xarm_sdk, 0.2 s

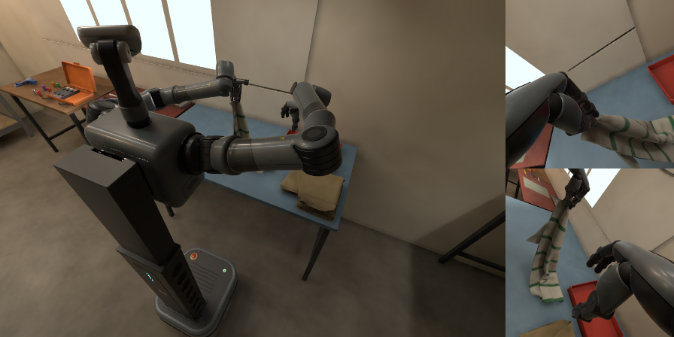R 517 -323 423, 13 12 -98, 72 67 18, 72, tips 17 3 123, 28 91 124, 6 91 124, -17 91 121. L 604 -27 419, 8 2 -100, -97 -23 -9, 0, tips 14 -39 123, 23 -47 124, 6 -50 126, -13 -48 121. Base. Camera -324 -508 965, 66 28 -70, 40 -92 1
right.set_servo_cartesian([516.8, -322.5, 422.6, 169.8, -0.3, 132.9])
right.set_gripper_position(639)
right.move_thumb(16.7, 2.6, 123.4)
right.move_index(27.6, 91.2, 124.3)
right.move_middle(5.6, 91.3, 124.5)
right.move_ring(-16.5, 91.0, 120.7)
left.set_servo_cartesian([604.5, -26.8, 419.0, -175.1, -0.1, -76.9])
left.set_gripper_position(0)
left.move_thumb(13.7, -39.0, 123.3)
left.move_index(23.5, -47.2, 123.8)
left.move_middle(5.6, -50.4, 125.9)
left.move_ring(-12.6, -48.0, 121.4)
base.move(0.0, 0.0, 0.0)

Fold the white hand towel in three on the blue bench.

right.set_servo_cartesian([517.0, -322.7, 422.7, 169.8, -0.3, 132.9])
right.set_gripper_position(640)
right.move_thumb(16.8, 2.3, 123.3)
right.move_index(27.6, 91.4, 124.3)
right.move_middle(5.6, 91.5, 124.5)
right.move_ring(-16.7, 91.2, 120.7)
left.set_servo_cartesian([604.7, -21.4, 429.8, -174.4, -0.2, -78.9])
left.set_gripper_position(1)
left.move_thumb(20.5, -68.4, 109.6)
left.move_index(21.7, -30.8, 115.7)
left.move_middle(5.6, -38.8, 119.7)
left.move_ring(-12.2, -47.9, 121.4)
